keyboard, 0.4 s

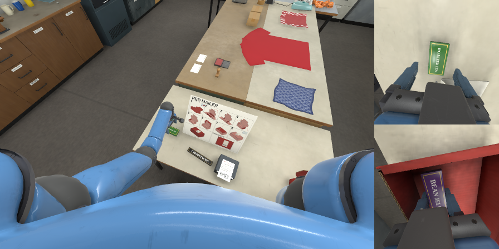R 682 895 -10, 0 100 0, 39 0 92, 41. L -115 847 467, 0 100 0, 50 0 87, 90. Base. Head 0 60. Camera 1719, 0 87 50, 100 0 0

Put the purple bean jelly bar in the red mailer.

R> f6 z11
